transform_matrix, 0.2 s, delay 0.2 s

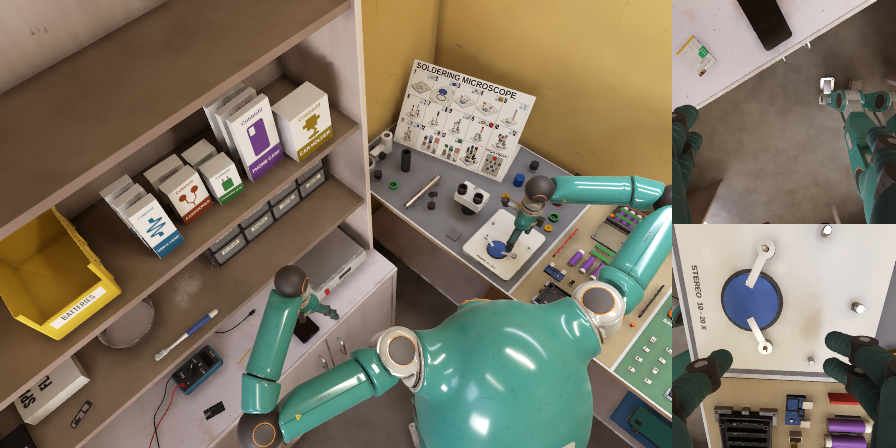R 395 -234 86, -1 2 -100, 62 -79 -2, 72, tips 0 -50 146, 12 40 147, -12 39 146. L 223 421 205, 0 0 -100, 0 -100 0, 126, tips 0 75 145, 12 -74 147, -12 -74 147. Base. Camera -253 332 1350, 55 -3 -84, -19 -98 -9
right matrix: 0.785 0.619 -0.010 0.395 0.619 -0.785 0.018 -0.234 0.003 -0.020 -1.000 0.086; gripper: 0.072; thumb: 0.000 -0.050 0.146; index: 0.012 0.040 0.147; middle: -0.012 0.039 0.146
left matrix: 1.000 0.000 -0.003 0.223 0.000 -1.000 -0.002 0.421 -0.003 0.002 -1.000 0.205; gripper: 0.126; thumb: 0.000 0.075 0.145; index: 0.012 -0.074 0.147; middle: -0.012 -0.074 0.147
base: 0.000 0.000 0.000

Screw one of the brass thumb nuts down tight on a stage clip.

right matrix: 0.679 0.734 -0.006 0.437 0.734 -0.679 0.017 -0.246 0.008 -0.016 -1.000 0.083; gripper: 0.044; thumb: 0.000 -0.034 0.146; index: 0.012 0.027 0.147; middle: -0.012 0.027 0.147
left matrix: 1.000 0.000 -0.003 0.223 0.000 -1.000 -0.003 0.421 -0.003 0.003 -1.000 0.205
